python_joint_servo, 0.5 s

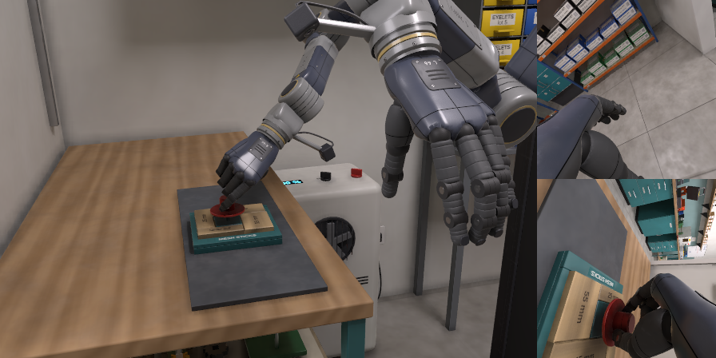R joints 70 56 -122 96 -4 -36 21, 505 -250 74, 43 -44 -79, 70 71 -1, 10, tips 16 30 124, 15 66 125, 6 45 63, -10 43 56, -22 42 51. L joints -34 42 34 88 -63 -106 59, 506 246 237, 0 0 -100, -14 -99 0, 96, tips 15 12 123, 21 -106 124, 4 -106 125, -13 -107 122, -28 -104 102. Torso joints 689. Base. Camera 831 571 421, -42 -84 -33, -89 46 -4
right.servo_j([1.227, 0.983, -2.136, 1.678, -0.074, -0.636, 0.374])
right.gripper.move(0.010)
right.move_thumb(0.016, 0.030, 0.124)
right.move_index(0.015, 0.066, 0.125)
right.move_middle(0.006, 0.045, 0.063)
right.move_ring(-0.010, 0.043, 0.056)
right.move_little(-0.022, 0.042, 0.051)
left.servo_j([-0.592, 0.727, 0.601, 1.532, -1.103, -1.853, 1.032])
left.gripper.move(0.096)
left.move_thumb(0.015, 0.012, 0.123)
left.move_index(0.021, -0.106, 0.124)
left.move_middle(0.004, -0.106, 0.125)
left.move_ring(-0.013, -0.107, 0.122)
left.move_little(-0.028, -0.104, 0.102)
torso.move(0.689)
base.move(0.000, 0.000, 0.000)

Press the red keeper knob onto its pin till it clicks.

right.servo_j([1.212, 0.971, -2.136, 1.654, -0.077, -0.638, 0.371])
right.gripper.move(0.000)
right.move_thumb(0.016, 0.049, 0.118)
right.move_index(0.018, 0.047, 0.119)
right.move_middle(0.006, 0.044, 0.063)
right.move_little(-0.021, 0.041, 0.051)
